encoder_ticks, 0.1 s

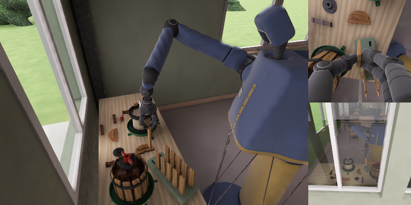R joints 114 16 -117 109 -63 15 -31, 683 27 358, 0 0 -100, -84 -55 0, 6, tips 0 -15 176, 15 13 178, -15 13 177. Torso joints 776. Base. Camera 471 882 1095, 17 -83 -54, -98 -18 -4
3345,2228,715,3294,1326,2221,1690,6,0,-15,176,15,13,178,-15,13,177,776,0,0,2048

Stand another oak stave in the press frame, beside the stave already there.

3365,2269,712,3277,1304,2250,1703,0,0,11,162,15,-8,168,-15,-7,168,776,0,0,2048
